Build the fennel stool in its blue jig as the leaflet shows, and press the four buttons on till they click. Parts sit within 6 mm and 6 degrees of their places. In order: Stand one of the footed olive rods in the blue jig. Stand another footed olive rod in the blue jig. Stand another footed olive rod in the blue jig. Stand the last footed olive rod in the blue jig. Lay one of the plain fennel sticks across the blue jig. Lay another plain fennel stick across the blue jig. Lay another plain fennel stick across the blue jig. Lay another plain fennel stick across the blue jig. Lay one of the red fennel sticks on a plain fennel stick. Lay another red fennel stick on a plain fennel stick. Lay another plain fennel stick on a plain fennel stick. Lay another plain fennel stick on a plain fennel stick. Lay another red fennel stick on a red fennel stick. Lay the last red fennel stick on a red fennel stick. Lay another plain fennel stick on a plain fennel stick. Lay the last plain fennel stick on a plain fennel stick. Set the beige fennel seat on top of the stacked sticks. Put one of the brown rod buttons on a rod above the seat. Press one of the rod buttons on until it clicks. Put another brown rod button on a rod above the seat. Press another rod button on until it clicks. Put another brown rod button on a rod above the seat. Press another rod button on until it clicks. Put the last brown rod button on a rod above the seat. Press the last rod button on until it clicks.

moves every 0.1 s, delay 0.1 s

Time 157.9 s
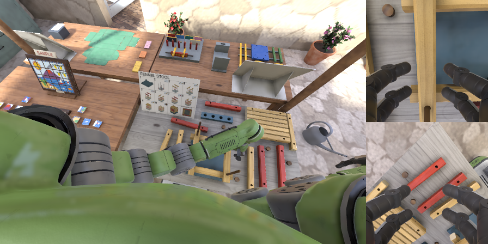C564 R660644263500600500421500438041t519471646i518528646m482528646r482471646e588604246 L567684298498600492404500526042t518529647i518471646m482471647r482529646e496624274

L496442499501520501500
L493445500500521500500
L486455504500521500500
L479463511501521501500
L475468524501522501500
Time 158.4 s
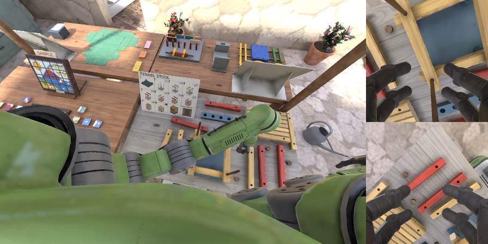C564 R660644263500600500421500438041t519471646i518528646m482528646r482471646e587604246 L564659299497600495417501556042t518529647i518471646m482471647r482529646e495614274

L475469536500525500500
L474474543500527500500
L471481545501527500500
L466491544501527500500
L463498543501527499500
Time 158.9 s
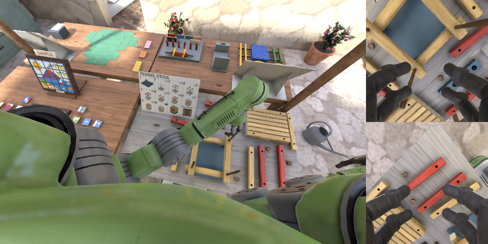C564 R660644263500600500421500438041t519471646i518528646m482528646r482471646e588604246 L549644319497600498453501588042t518529647i518471646m482471647r482529646e489603280

Re501501500 L460504541501526499500e481492509
L460509540501526499500e482497509
L461516537501525499500e484504509
L463525534501524500500e486510509
L469533530501522499500e488512507
